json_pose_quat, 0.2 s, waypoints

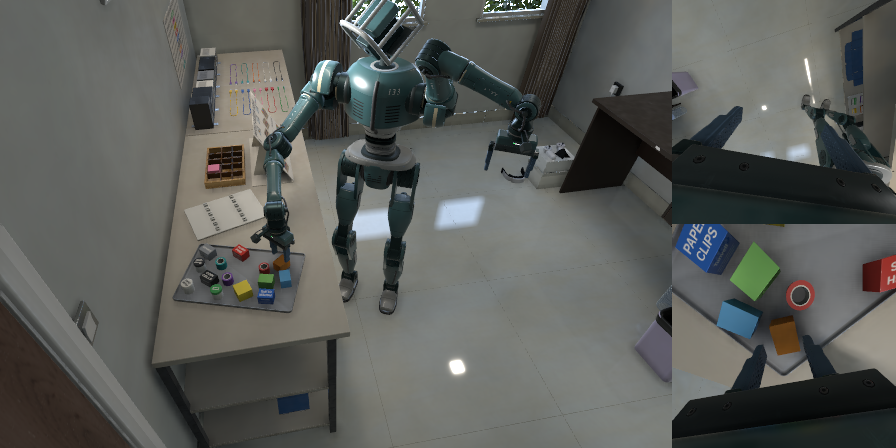R 591 -204 874, 0 1 -100, -35 -94 -1, 51. L 313 475 1216, 0 0 -100, 0 -100 0, 110. Base. Camera 1506 320 1984, -69 -24 -68, -32 95 0
{"right": {"position": [0.591, -0.204, 0.874], "rotation": [0.003, -0.984, 0.176, 0.000], "gripper": 0.051}, "left": {"position": [0.313, 0.475, 1.216], "rotation": [0.000, -1.000, 0.000, 0.000], "gripper": 0.110}, "base": [0.000, 0.000, 0.000]}

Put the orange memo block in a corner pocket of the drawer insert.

{"right": {"position": [0.589, -0.205, 0.855], "rotation": [0.002, -0.985, 0.172, 0.001]}}
